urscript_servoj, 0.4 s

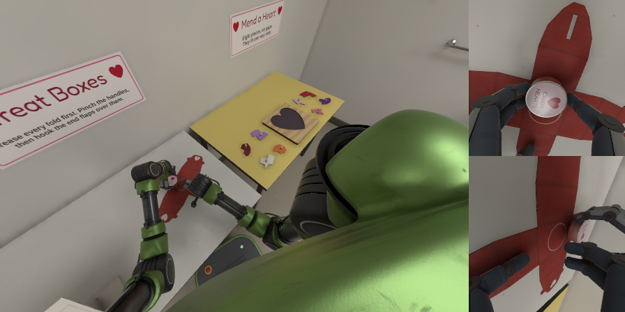R joints -31 -6 114 -11 -101 -11, 484 -13 811, 65 34 -68, 46 55 70, 48, tips 0 -33 131, 12 32 133, -12 32 132. L joints -15 12 98 16 -73 156, 572 64 814, 1 0 -100, 78 -63 0, 53, tips 0 36 145, 12 -34 147, -12 -34 147. Torso joints 575. Base. Camera 95 -37 1570, 49 -29 -82, -51 -86 0
servoj([-0.5344, -0.0981, 1.9945, -0.1896, -1.7633, -0.1960]) # right
rq_move(159) # right
set_thumb([0.000, -0.033, 0.131]) # right
set_index([0.012, 0.032, 0.133]) # right
set_middle([-0.012, 0.032, 0.132]) # right
servoj([-0.2539, 0.2060, 1.7104, 0.2780, -1.2698, 2.7200]) # left
rq_move(149) # left
set_thumb([0.000, 0.036, 0.145]) # left
set_index([0.012, -0.034, 0.147]) # left
set_middle([-0.012, -0.034, 0.147]) # left
set_torso([0.575])
set_base([0.000, 0.000, 0.0000])

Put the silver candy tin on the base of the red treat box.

servoj([-0.5540, -0.1793, 2.0499, -0.0386, -1.6840, 0.3051]) # right
rq_move(166) # right
set_thumb([0.000, -0.031, 0.130]) # right
set_index([0.012, 0.031, 0.131]) # right
set_middle([-0.012, 0.030, 0.131]) # right
servoj([-0.3597, 0.1535, 1.7497, 0.2027, -1.2305, 2.8341]) # left
rq_move(179) # left
set_thumb([0.000, 0.028, 0.144]) # left
set_index([0.012, -0.027, 0.146]) # left
set_middle([-0.012, -0.027, 0.146]) # left
set_base([0.000, 0.000, -0.0002])
